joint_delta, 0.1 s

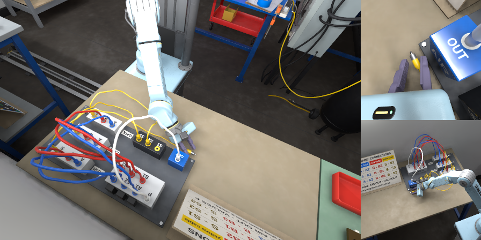R joints -30 38 9 104 104 26 36, 526 449 17, 29 75 -60, 94 -35 0, 26. Torso joints 412. Camera 833 500 665, -54 -17 -82, -43 90 9

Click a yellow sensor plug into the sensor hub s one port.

R495505494499517501488481
